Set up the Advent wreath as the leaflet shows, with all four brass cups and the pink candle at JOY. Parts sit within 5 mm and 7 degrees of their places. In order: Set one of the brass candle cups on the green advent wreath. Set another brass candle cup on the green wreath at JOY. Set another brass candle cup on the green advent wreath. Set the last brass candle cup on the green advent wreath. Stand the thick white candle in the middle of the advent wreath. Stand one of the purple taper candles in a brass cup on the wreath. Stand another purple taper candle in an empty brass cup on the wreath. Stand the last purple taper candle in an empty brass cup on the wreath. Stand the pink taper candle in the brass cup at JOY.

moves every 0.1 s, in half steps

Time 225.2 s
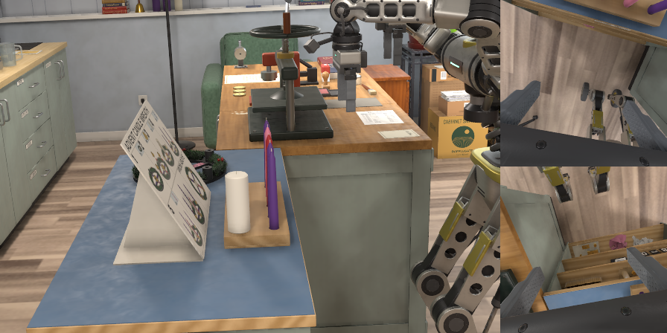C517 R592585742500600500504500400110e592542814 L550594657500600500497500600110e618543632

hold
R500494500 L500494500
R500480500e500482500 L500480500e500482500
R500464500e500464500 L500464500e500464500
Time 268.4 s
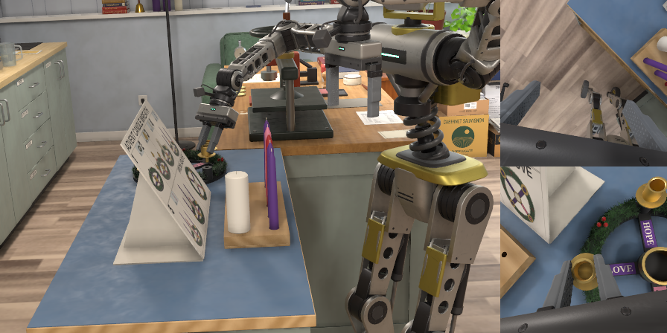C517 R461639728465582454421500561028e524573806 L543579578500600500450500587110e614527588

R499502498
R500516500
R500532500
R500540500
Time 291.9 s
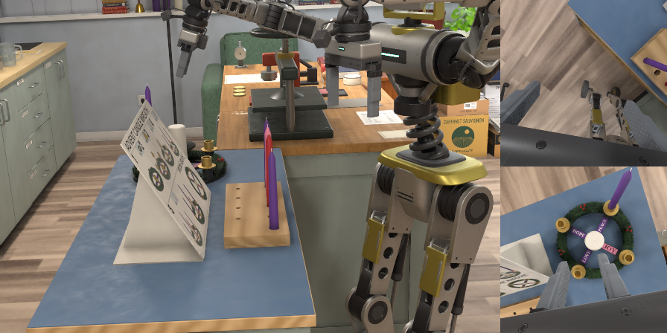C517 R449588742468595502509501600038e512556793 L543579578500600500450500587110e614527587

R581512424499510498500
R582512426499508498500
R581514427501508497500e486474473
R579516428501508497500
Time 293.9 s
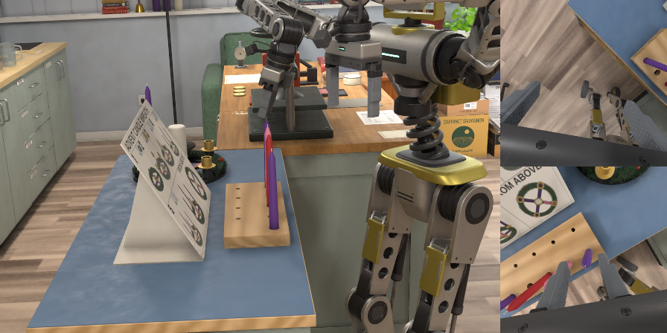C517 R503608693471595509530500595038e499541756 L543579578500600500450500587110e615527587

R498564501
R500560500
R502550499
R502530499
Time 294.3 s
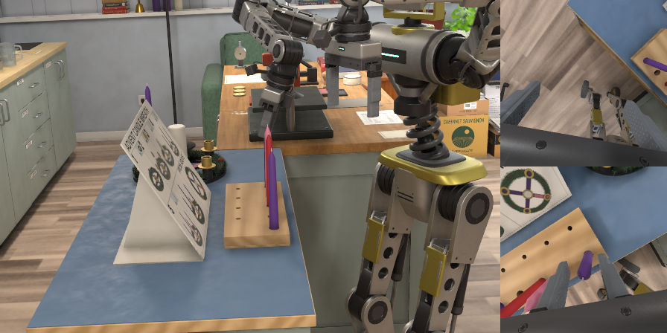C517 R503620693471595509530500595038e496547753 L543579578500600500450500587110e615527587

hold
hold
R500498500500500500462
hold
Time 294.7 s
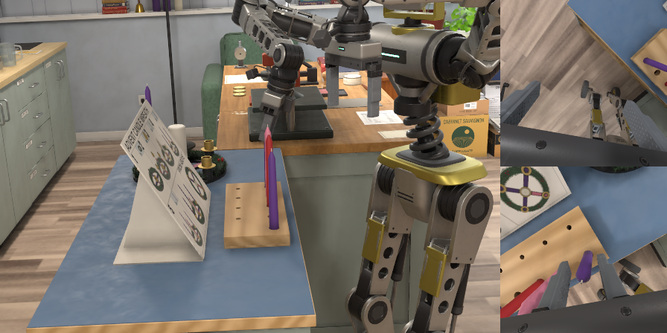C517 R503622693471595509530500595021e496548753 L543579578500600500450500587110e615527587

hold
hold
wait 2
R500482500e507484503
R498464501
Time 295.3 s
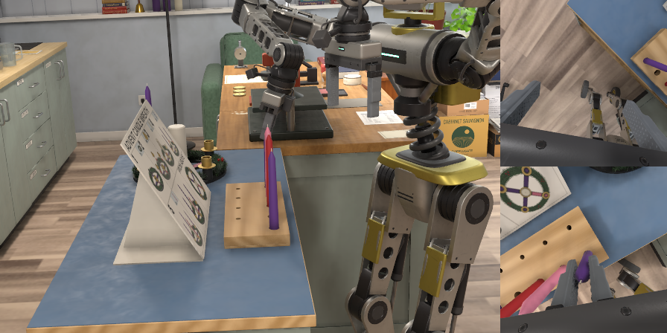C517 R503620693471595509530500595015e496546753 L543579578500600500450500587110e614527587

R498452501
R495450503
R472456512
R446462523
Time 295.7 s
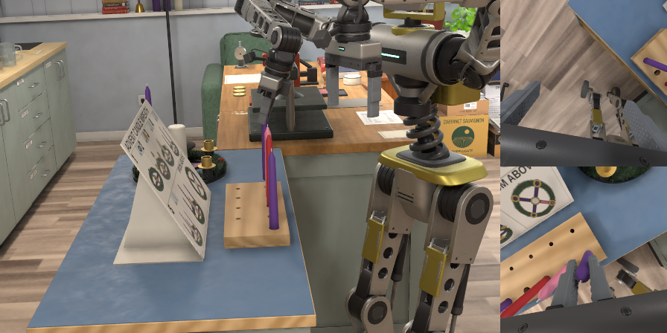C517 R500610694471595509530500595015e498543758 L543579578500600500450500587110e614527587

R422468532
R409472537
R404476540
R404480540e511508536
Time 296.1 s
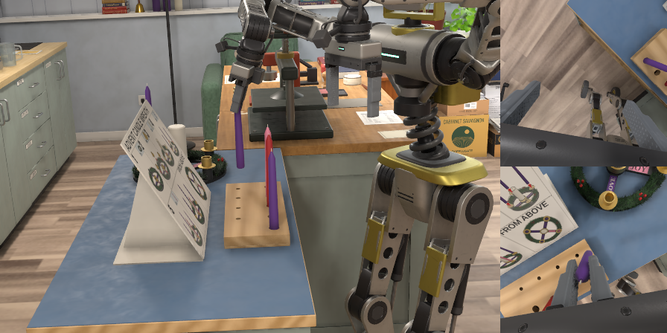C517 R482604702471595509530500595015e500546769 L543579578500600500450500587110e614527587

R402482541
R402484541
R402486541
R401488540
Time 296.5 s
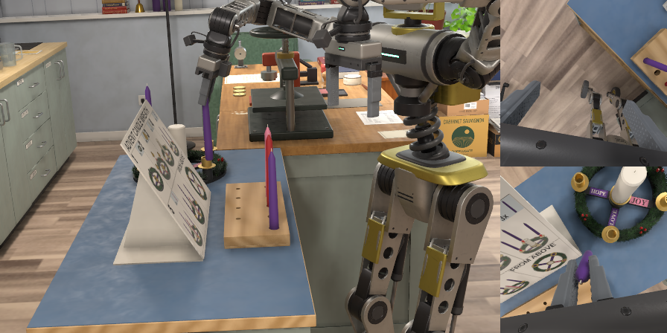C517 R461601711471595509530500595015e502548774 L543579578500600500450500587110e615527587

R401488540
R403490539
R404492540
R401494540e488500472
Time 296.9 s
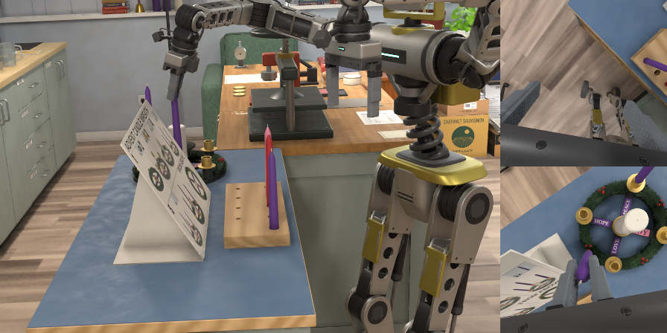C517 R440599720471595509530500595015e500550772 L543579578500600500450500587110e615527587

R403500539
R407504535
R427514529
R451520517
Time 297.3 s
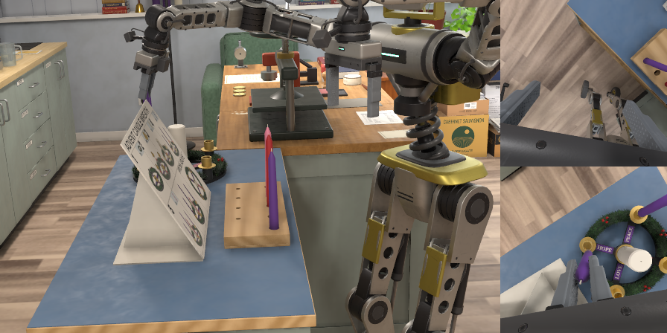C517 R421600728471595509530500595015e496552763 L543579578500600500450500587110e615527587

R476514507
hold
hold
hold
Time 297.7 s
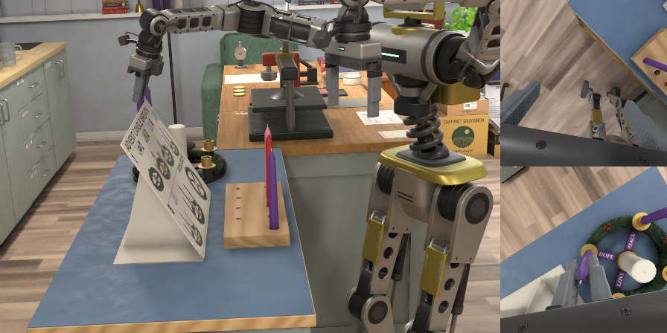C517 R418602729471595509530500595015e496553761 L543579578500600500450500587110e615527587

R502514499
R502526499
R500534500
R500534500
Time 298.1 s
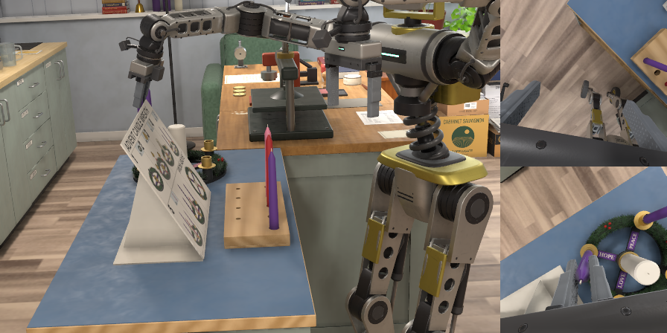C517 R418606728471595509530500595015e495555762 L543579578500600500450500587110e615527587

R502532499
R502528499
R500518500
hold
